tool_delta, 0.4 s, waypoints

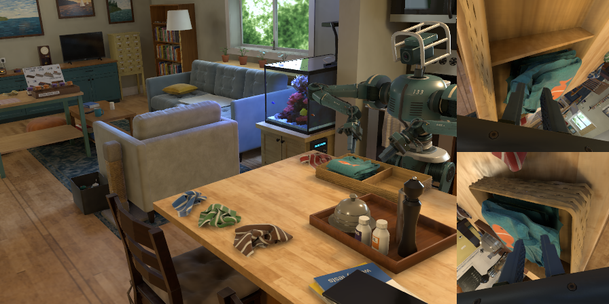R 561 748 2074, -22 66 -72, 58 68 45, 23. L 671 748 1939, -74 67 -6, -58 -68 -46, 24. Base. Camera 843, -2 33 94, 100 5 0

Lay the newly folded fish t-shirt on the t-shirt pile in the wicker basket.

R496491476489508505500 L497509477511506496500 B500500500
